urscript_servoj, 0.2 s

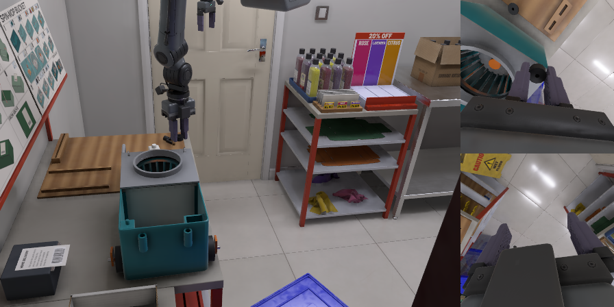R joints 102 49 -118 95 -70 6 136, 502 -329 389, 0 0 -100, 0 -100 0, 94. L joints 25 102 -99 123 -17 -21 -111, 98 485 223, 0 0 -100, -42 -91 0, 26. Torso joints 751. Base. Camera -586 1430 795, 41 -78 -48, -88 -48 4
servoj([1.7752, 0.8570, -2.0654, 1.6662, -1.2214, 0.1020, 2.3656]) # right
rq_move(0) # right
servoj([0.4425, 1.7816, -1.7275, 2.1463, -0.3054, -0.3632, -1.9296]) # left
rq_move(184) # left
set_torso([0.751])
set_base([0.000, 0.000, 0.0000])

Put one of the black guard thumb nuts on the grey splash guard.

servoj([0.4162, 1.8495, -1.7659, 2.1806, -0.2389, -0.3381, -1.8969]) # left
rq_move(215) # left
set_base([0.000, 0.000, -0.0002])
